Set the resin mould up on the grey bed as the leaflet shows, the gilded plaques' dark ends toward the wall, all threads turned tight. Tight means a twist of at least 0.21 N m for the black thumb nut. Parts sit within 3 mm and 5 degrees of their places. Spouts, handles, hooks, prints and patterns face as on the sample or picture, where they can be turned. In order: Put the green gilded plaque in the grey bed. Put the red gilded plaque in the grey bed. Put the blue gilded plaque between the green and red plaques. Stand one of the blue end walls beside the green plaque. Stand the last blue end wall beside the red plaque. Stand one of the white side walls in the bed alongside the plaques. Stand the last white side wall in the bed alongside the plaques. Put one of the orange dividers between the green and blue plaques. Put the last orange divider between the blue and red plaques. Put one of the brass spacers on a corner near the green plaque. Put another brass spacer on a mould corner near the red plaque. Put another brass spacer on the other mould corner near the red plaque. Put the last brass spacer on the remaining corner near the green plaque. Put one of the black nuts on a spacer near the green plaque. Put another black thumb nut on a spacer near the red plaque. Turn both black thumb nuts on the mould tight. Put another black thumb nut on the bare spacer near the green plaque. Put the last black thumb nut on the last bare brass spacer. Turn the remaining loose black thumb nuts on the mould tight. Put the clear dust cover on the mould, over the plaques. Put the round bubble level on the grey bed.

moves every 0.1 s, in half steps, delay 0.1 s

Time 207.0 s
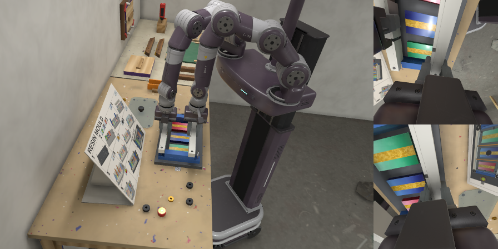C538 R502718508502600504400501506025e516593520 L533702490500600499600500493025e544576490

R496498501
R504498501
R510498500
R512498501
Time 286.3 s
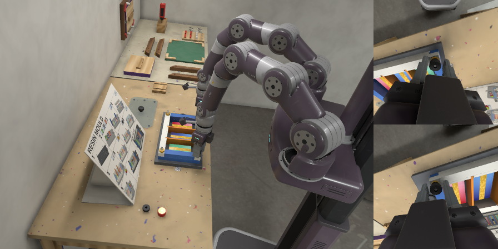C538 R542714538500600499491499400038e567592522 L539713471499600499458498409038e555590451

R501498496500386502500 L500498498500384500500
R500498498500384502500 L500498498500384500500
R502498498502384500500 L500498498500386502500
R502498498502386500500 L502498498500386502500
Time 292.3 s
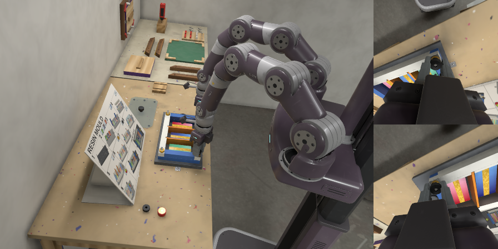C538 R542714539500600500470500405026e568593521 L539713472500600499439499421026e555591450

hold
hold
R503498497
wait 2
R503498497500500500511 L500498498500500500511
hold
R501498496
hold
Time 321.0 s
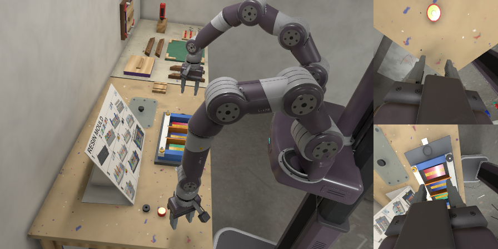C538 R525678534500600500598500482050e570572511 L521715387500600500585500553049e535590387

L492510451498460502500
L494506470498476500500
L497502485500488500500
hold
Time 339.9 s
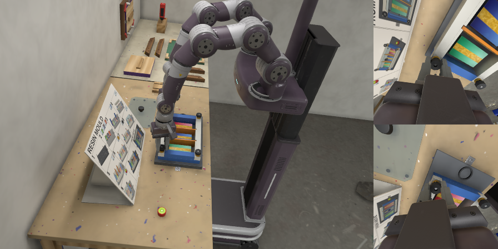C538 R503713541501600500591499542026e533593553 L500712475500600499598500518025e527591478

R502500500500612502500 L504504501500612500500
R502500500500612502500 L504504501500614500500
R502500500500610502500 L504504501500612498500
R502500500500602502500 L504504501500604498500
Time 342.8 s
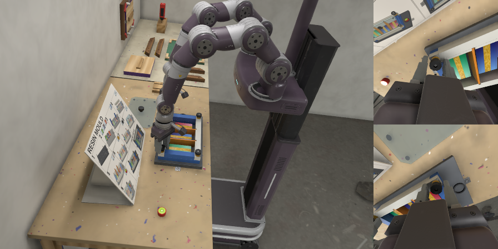C538 R504713541500600501531499595037e533593553 L500713475500600500555500584038e527591478

R503500503500386500500 L503498503500386500500
R502500502500386500500 L503498503500384500500
R502498500500384500500 L502498502500384500500
R502498500500386500500 L502498500500386500500
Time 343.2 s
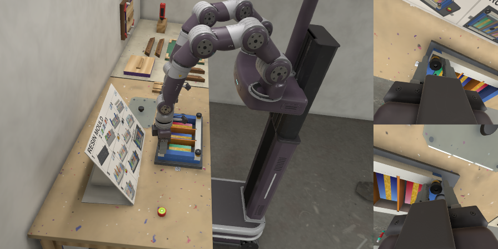C538 R504714541500600500447500585037e533593553 L501713475501600500471501596038e527591478

R502498502500386500500e498502500 L502498500500386500500e506504501
R502500502500386500500 L502498500500386500500
R502498500500384500500 L502498502498386500500
R502498500500384500500 L502498502498384502500
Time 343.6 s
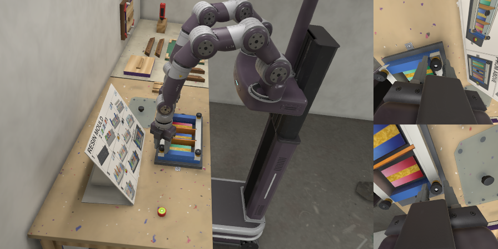C538 R504714541500600500401500515037e533593553 L501713475501600500408501540038e527592478

R500500502500386500500 L502498502500384502500
R502500502500386500500 L502498500500386502500
R502498500500384500500 L502498500500386500500
R502498500500384500500 L503498503500386500500
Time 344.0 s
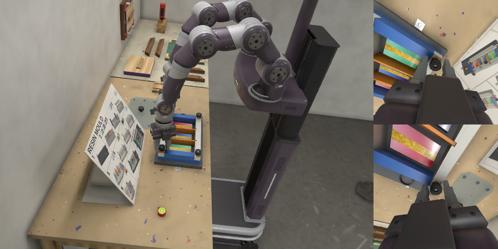C538 R504714541500600500425500434037e533593553 L500713475501600499410500456038e527592478

R502498500500386500500 L502498502500386502500
R503498503500390500500 L502498500500388502500
R502498502500424500500 L502498500500424500500
R502498502500470500485 L504498501500470500484
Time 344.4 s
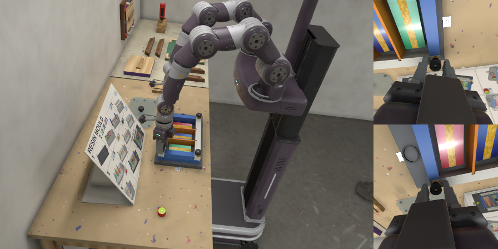C538 R504714541500600501498501400037e533593553 L501713475500600500472500404038e528592478

L502498502
R502500500
hold
R502500500500504500500 L502498502500504500500
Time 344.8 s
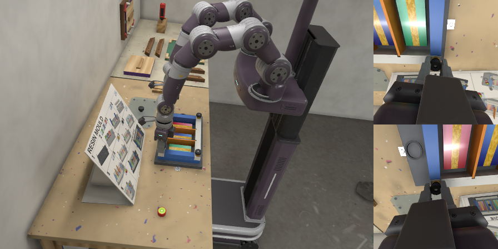C538 R504714541500600501504501400025e533593553 L501713475501600500478500403026e528592478

R502500500500538500500 L502498502500540500500
R502500500498584502500 L502498502500586500500
R502500500500610502500 L502498502500610500500
R502500500500616500500 L502498502500614500500
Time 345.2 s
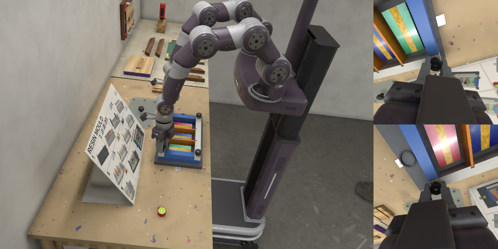C538 R504714541500600500463500407025e533593553 L500713475501600499439500420026e527592478

R502500500500616500500 L502498502500614500500
R502500500500616502500 L502498502500614500500
R502500500500614502500 L503498503500616500500
R502500500500614500500 L503498503500616498500
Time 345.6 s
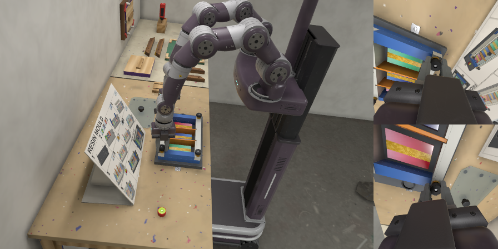C538 R504714541500600501405500469025e533593553 L500713475500600499400500494025e527592478

R504500501498616500500 L503498503500614498500
R504500501500616502500 L503498503500614500500
R504500501500614500500 L503498503500616500500
R504500501500614500500 L504498501500616498500
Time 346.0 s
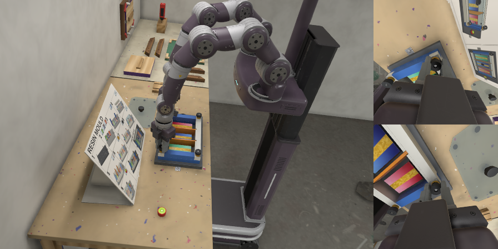C538 R503714541500600501415500552025e533593553 L500713475500600499432501573025e527592478

R504500501500616502500 L504498501500614498500
R504500501500616502500 L504498501500614500500
R504500501500614500500 L504498501500616500500
R504500501500614500500 L504498501500616500500
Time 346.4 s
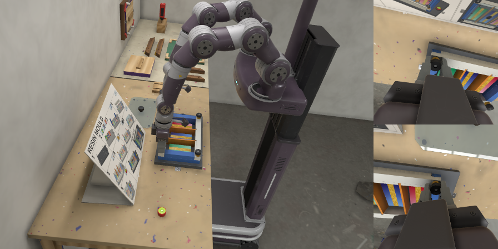C538 R503714541500600501485499599025e533593553 L500713475500600500512500599025e527592478

R504500501500614500500 L504498501500614500500
R504500501500614502500 L504498501498614500500
R504500501500616502500 L504498501498616500500
R504500501498616500500 L504498501500616500500
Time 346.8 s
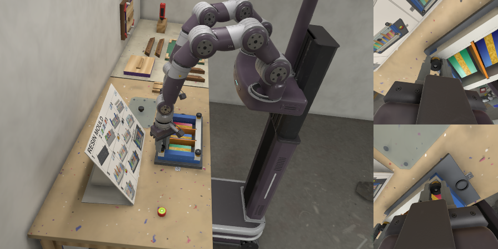C538 R503714541500600501565499576025e533593553 L500713475500600499583500555025e527592478

R504500501498616500500 L504498501500614500500
R504500499500614502500 L504498501500614500500
R504500499500614502500 L504498501500616500500
R502500498500614500500 L504498501498616500500
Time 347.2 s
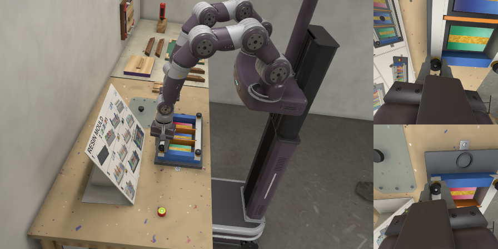C538 R503714541500600500600500499025e533593553 L500713475500600500596500472025e527591478

R502500500500616500500 L502498500500614500500
R502500500500612502500 L502498500500612498500
R502500500500576502500 L502498500500576500500
R502500500500530500500 L502498500500530500500
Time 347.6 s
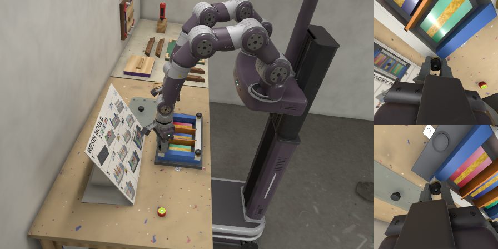C538 R504714541500600500567500426025e533594553 L500713475501600500544499410025e527592478

hold
hold
R502500500500500500512 L502498500500500500512
hold
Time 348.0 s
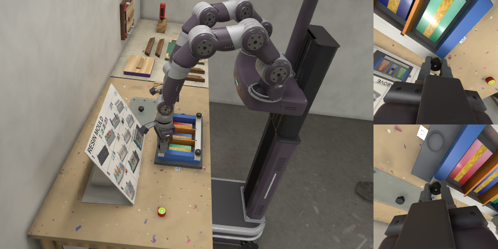C538 R504714541500600500562500421025e533594553 L500713475501600500539499408026e527592478

hold
hold
R502496500500480502500 L502498500500482500500
R502496500500436500500 L503498503500438500500
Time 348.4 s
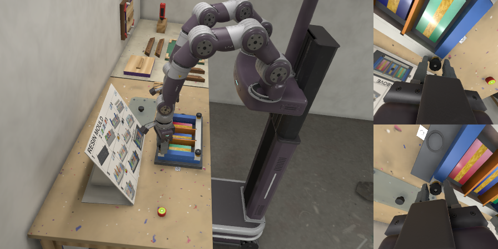C538 R504714541500600500563500423037e533594553 L500713475501600500540500408037e527592478

R502498502500400500500 L503498503498400500500
R502500502500388500500 L502498500498386500500
R502498502500386500500 L502498500500386502500
R502498500500384500500 L502498502500386502500
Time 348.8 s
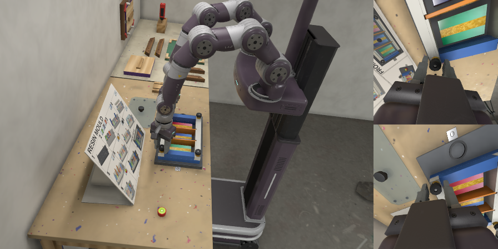C538 R504714541500600500599500484037e534594553 L500713475501600499591499459037e526592478

R504498501500384500500 L502498502500386500500
R503498503500386498500 L502498500500384500500
R502498502500386498500 L502498500500384500500
R502500500500386500500 L502498502500386500500
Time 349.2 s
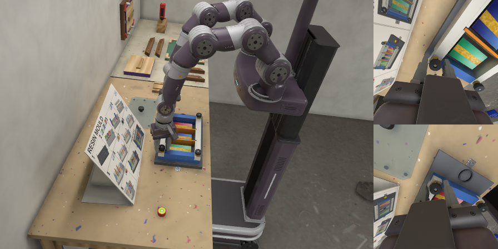C538 R504714541500600501575499566037e534594553 L501713475500600500590500543037e527592478

R502500500500384500500 L502498502500386500500
R502498502500384500500 L502498500500386500500
R502498502500386500500 L502498500500386500500
R502498500500386498500 L502498502500384500500
